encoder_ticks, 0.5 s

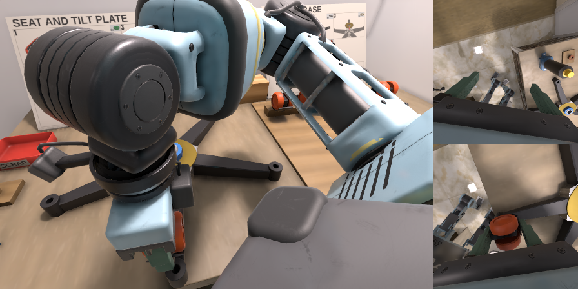R joints -39 142 98 134 112 -94 49, 341 -127 92, -1 0 -100, 75 -66 0, 57. L joints 160 43 -90 86 -64 115 -105, 502 265 275, 0 0 -100, 44 -90 1, 110. Torso joints 273. Base. Head -52 40. Camera 206 -67 362, 47 -60 -65, -79 -62 0
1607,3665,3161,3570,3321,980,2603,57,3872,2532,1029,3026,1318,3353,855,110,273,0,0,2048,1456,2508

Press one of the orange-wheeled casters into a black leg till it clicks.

1601,3655,3150,3588,3310,990,2607,47,3872,2532,1029,3026,1318,3353,855,110,273,0,0,2048,1456,2507
